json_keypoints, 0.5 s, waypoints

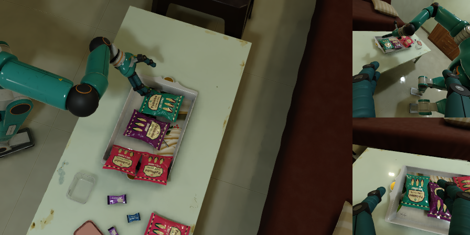R 607 -351 170, 60 -42 -68, -53 -85 6, 107, tips 0 -63 146, 12 61 147, -12 61 146. L 459 93 391, -16 -86 -49, -93 -4 37, 126, tips 0 75 145, 12 -74 147, -12 -74 147. Camera 248 -1094 1704, 22 34 -91, 89 -44 6
{"right": {"points": [535.9, -301.0, 252.3, 641.1, -297.4, 166.5, 573.7, -405.2, 173.8], "thumb": [0.0, -63.2, 145.7], "index": [11.5, 61.3, 146.6], "middle": [-11.5, 61.1, 146.4]}, "left": {"points": [477.5, 196.3, 449.4, 391.0, 90.3, 417.8, 526.7, 96.3, 364.0], "thumb": [0.0, 75.2, 145.4], "index": [11.5, -74.1, 146.5], "middle": [-11.5, -74.1, 146.5]}}

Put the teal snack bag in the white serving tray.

{"done": true}
